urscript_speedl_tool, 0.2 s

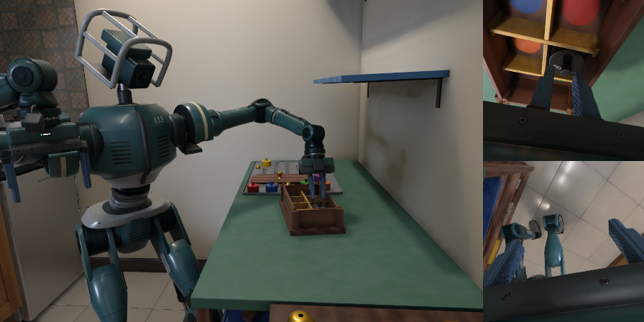R -370 173 610, 0 100 0, -80 0 -61, 110. L 236 360 1038, 0 93 -37, 100 0 -1, 24. Base. Camera 443, -1 22 98, 100 5 0

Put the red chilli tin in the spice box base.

speedl(in_tool([0.000, 0.000, 0.000, 0.00, 0.00, 0.00]), a=5) # right
rq_move(0) # right
speedl(in_tool([0.092, -0.120, -0.101, 0.27, 0.00, 0.69]), a=5) # left
rq_move(193) # left
set_base([0.000, 0.000, 0.00])
